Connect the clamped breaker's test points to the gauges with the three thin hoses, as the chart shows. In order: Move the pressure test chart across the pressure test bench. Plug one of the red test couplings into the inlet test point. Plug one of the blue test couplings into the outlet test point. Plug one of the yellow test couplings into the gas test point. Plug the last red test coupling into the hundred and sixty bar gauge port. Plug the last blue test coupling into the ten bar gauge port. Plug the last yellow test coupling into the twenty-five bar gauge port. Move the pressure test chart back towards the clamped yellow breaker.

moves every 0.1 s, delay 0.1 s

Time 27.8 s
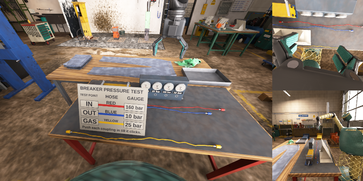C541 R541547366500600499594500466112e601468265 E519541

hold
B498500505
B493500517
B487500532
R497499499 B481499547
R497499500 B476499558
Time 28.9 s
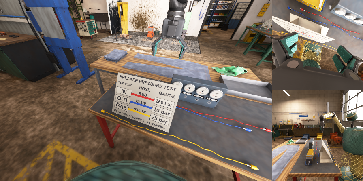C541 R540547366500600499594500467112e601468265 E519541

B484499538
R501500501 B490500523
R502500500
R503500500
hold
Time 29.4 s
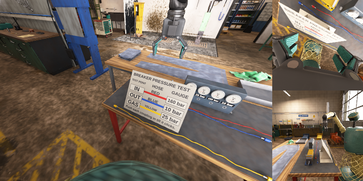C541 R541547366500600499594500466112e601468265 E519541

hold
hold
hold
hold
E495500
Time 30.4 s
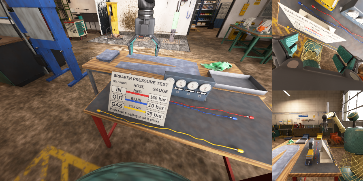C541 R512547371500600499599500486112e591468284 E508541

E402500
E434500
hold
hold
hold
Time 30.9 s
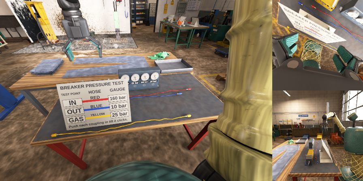C541 R444547360500600500594500533112e554468318 E481541

hold
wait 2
R498504504501507498495
R496509509501515496490
R494511510501518495500
R495510510501518495496
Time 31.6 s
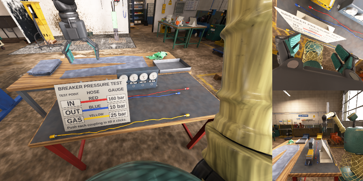C541 R442549361503600500597497523102e549467317 E480541

R497510510501517495500e476500497
R497510510500517495496e476502499
R495511511500517495500e475502499
R495510511500517494495e475503500
R496510509499518494500
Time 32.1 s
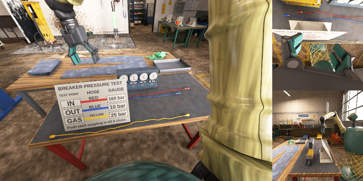C541 R440554366512599498599488493093e536467315 E480541

R496510510499518495495
R496510510499517496500
R495511510499517496496
R495511510498517495500
R495510510497517495495e482512509
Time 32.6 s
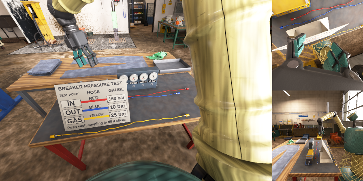C541 R437561373521597490588477458078e523471316 E480541

R496511509497517496500e484513511
R497511509497517496496e485512509
R496512508497517496500e485512509
R495513507497517496495e487512510
R497514504496518497500
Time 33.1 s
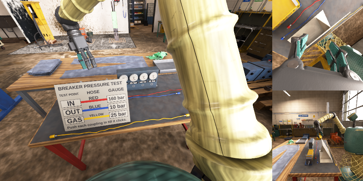C541 R435566377523595478570468436069e513477321 E480541

R498514502496518497496
R499515500496517497500
R498515498496517498495
R499514496495517498500
R501514494495517498496
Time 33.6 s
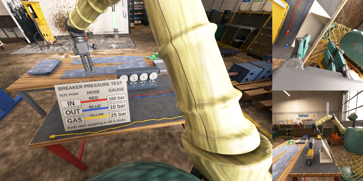C541 R434575379518591462539458418054e509482326 E480541

R501513493495517499500e506503507
R500511493496515499500e508502506
R500506496497509500500e504501503
R500502498499503500500e502500501
Re501500500
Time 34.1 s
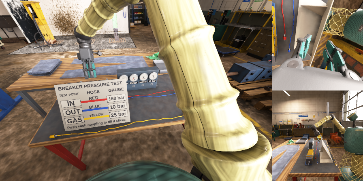C541 R434581376509587452516451414050e511484329 E480541

hold
R500501500500500500496
R498508495
R497516490500500500484
R498521488
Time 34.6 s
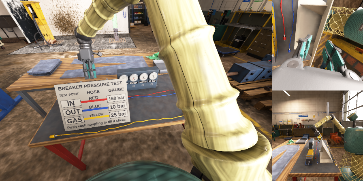C541 R434582375509587451515450414046e510484329 E480541

R500522487500500501492
R502520488
R502515491
R500508495
R500503498
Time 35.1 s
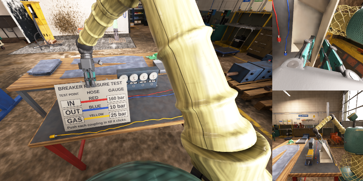C541 R434593368508587451515450415027e509485329 E480541

R500500500
R500499500500500500474
hold
hold
hold
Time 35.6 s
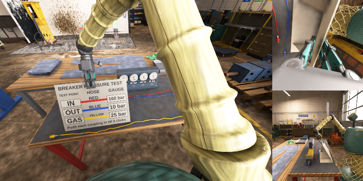C541 R434594368508587451515450415013e509485328 E480541

hold
hold
hold
hold
R502489500
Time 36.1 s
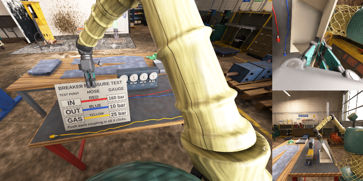C541 R434594368508587451515450415003e509485328 E480541

R507478500e510491495
R521477502500498500500e519488496
R536484505500495500500e526488498
R545491508500494500500e531489500
R549496508499493500500e531491502
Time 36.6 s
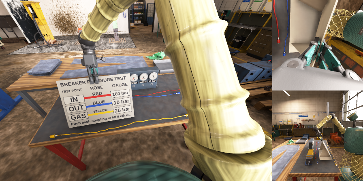C541 R443586369510587452518451415003e517480326 E480541

R551498508499493499500e531492502
R551499508499493499500e531493501
R550499508499493500500e532494500
R551499508500493500500e533495500
R551499508500493499500e532496499
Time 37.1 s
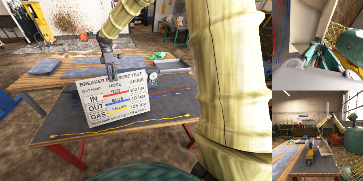C541 R470585373516587454530451418003e535475326 E480541

R551499508499493499500e532496499
R550499508499493499500e532497499
R550499508500493500500e532497498
R551499507500493500500e532498497
R551499508499493499500e532499497
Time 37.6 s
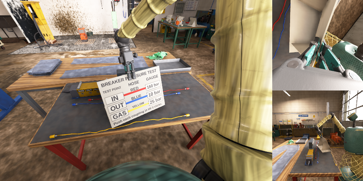C541 R495586377522587456540451422003e553472325 E480541

R550499508499493499500e531501497
R550499509499493500500e532501495
R551499507500492500500e532501495
R551498507500493499500e532501494
R551498508499493499500e531502494
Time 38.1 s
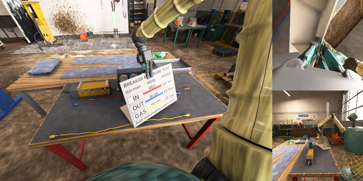C541 R526586382528587460552451430003e571472322 E480541

R550499508499493499500e531504494
R550499508500493499500e531504493
R551499508500493500500e530504492
R551498508500493500500e530505491
R551499508500493499500e529506491
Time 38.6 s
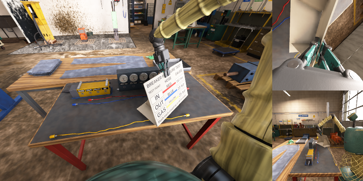C541 R554586386534587465561451437003e589474318 E480541

R550499508499493499500e528506491
R550499508499493499500e528507491
R550498508500493499500e527507490
R551498508500493499500e527507489
R551498508500493499500e526508489
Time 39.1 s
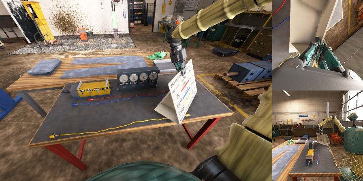C541 R579586390538587469568451446003e605478312 E480541

R551498508500493499500e525509489
R551498508500493499500e524509489
R551498507500493499500e523509490
R550498508500493499500e522510490
R550498508500493499500e521510490
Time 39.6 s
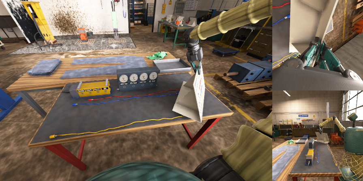C541 R610586394542587475576451457003e620483305 E480541

R551498508500493499500e513505491
R550498508500493499500e498495494
R546500507500494499500e493493498
R540503506500494498500e494495501
R524510503e488495507
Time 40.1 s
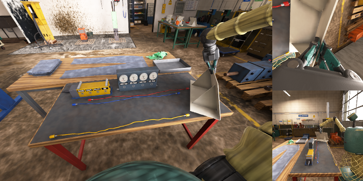C541 R637587399544588481581452467003e626485301 E480541

R509516501e481493513
R501515501e480494513
R499509500e484495510
R499504499e491497506
hold
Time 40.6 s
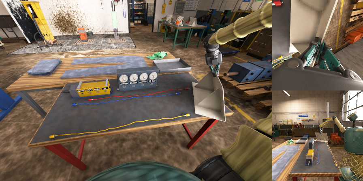C541 R644594400546587482581450470003e619482306 E480541

hold
hold
R500500499501500500524e496497500
R499498499e488493501
R494489501e474485503
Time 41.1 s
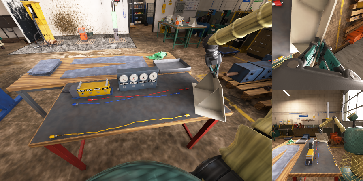C541 R643594400546587482581450470003e617482307 E480541

R487478504e460479504
R481469505e453477503
R475469504500499500500e461481499
R464479503501494500500e475486494
R456495500501490501500e485489491
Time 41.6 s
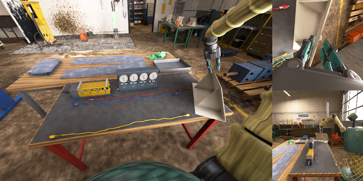C541 R636583402546587483582451470030e598472308 E480541

R451507497500488503500e488490491
R447511495500486503500e489492493
R446512495500486503500e490493494
R447512495500486503503e491495496
R447513495500486503500e491496497
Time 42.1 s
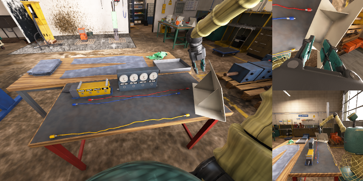C541 R609585401546589494588454490030e590467304 E480541

R447513495500486503500e491497499
R446512495500486503500e491497501
R446512495500486504500e491498503
R447513495500486504500e490500504
R447514495499486503500e489501506
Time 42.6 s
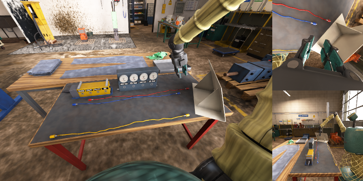C541 R583592398542590505590457511033e583464304 E480541

R447513495499486503500e489502508
R446512496499485503500e489502509
R446513495499485504500e487502511
R447513495499486504500e486503512
R447513495499486503500e486505513
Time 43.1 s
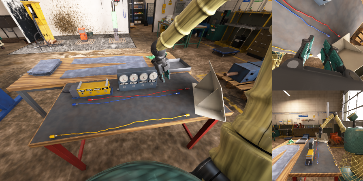C541 R553599396535592514585462536033e574465309 E480541

R447513495498486503503e485506514
R446513495498486503500e483507515
R446512496499486503500e483507516
R447513495498485503500e482508517
R447513495498485503500e481509517
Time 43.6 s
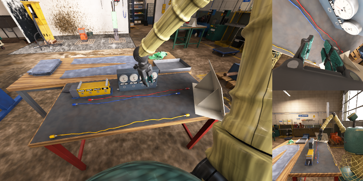C541 R524606393527594520574467559036e564468317 E480541

R446513496498486503500e480511517
R446512496498486502500e479512518
R447512495498486502500e479513518
R447513495498486503500e479514518
R446513496498486503500e477516519
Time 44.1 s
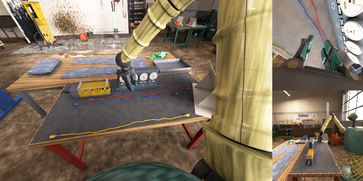C541 R492614390517596522554472579036e551474326 E480541

R446513496498485502503e476517519
R446513495498485502500e476518519
R447512495497486502500e476520518
R447512496497486501500e475521518
R446513496498486501500e474522517
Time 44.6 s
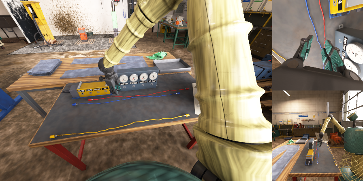C541 R463621387508597521531478592039e537483336 E480541

R446513496498486502500e474523517
R448513496498486501500e474525516
R450514501498486501500
R452517506497486501500
R457519512498487501500
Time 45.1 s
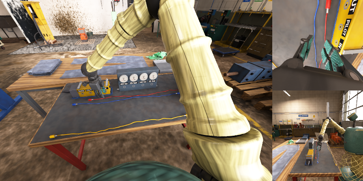C541 R434629386502598517506482598039e521496345 E480541

R463519515498489501500
R472515514499491501500
R481511512500494501500
R491506507500497501500
R497501503
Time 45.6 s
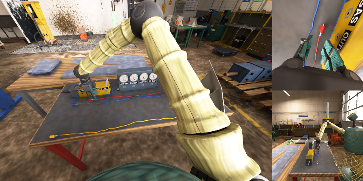C541 R417637391499599514488486598039e511512353 E480541

hold
hold
R501509502501499500485e500506504
R501519504501499500480
R500523504
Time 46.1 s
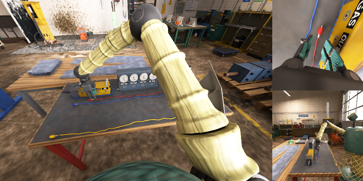C541 R415639393498599514486486598039e511514354 E480541

R499520504
R500514502
R500509501
R500506500
R500506499
